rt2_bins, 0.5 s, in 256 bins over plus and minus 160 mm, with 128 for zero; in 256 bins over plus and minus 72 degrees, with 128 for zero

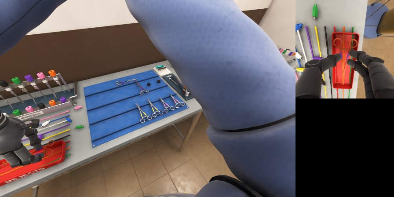R 419 355 71, 0 2 -100, -99 -16 0, 19, tips 0 -22 176, 15 21 178, -15 17 177. Base. Head -14 44. Camera 135 -20 538, 69 -17 -70, -24 -97 0

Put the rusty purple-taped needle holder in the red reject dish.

0 129 127 119 128 128 128 249 128 128 128 128 128 128 128 128 128 128 128 128 128 128
